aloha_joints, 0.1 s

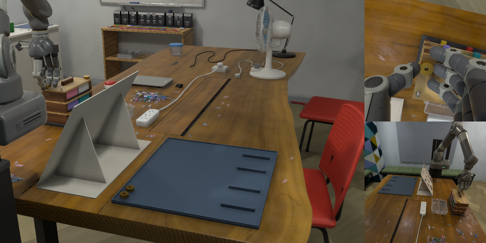R joints -31 33 -10 100 -7 56 -7, 571 221 176, -1 0 -100, 99 17 0, 20, tips 0 -20 177, 30 15 177, 0 23 179, -30 15 177. Torso joints 752. Base. Camera -765 -787 609, 89 30 -35, 32 -95 0
[-0.541, 0.580, -0.174, 1.746, -0.126, 0.971, -0.123, 0.13, 0.000, -0.020, 0.177, 0.030, 0.015, 0.177, 0.000, 0.023, 0.179, -0.030, 0.015, 0.177, 0.752, 0.000, 0.000, 0.000]

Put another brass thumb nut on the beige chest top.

[-0.620, 0.594, -0.279, 1.740, -0.047, 0.982, 0.264, 0.04, 0.000, -0.014, 0.175, 0.030, 0.015, 0.177, 0.000, 0.021, 0.178, -0.030, 0.016, 0.177, 0.752, 0.000, 0.000, 0.000]
